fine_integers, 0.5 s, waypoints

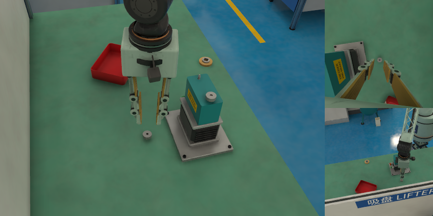R 602 545 100, 1 0 -100, 50 86 1, 38. Base. Camera 102 818 732, 58 -36 -73, -50 -87 3
60245,54455,10011,8187,30249,87,3825,0,0,0

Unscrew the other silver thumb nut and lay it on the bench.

58410,51789,20462,17780,25882,48,3825,-16,1,0
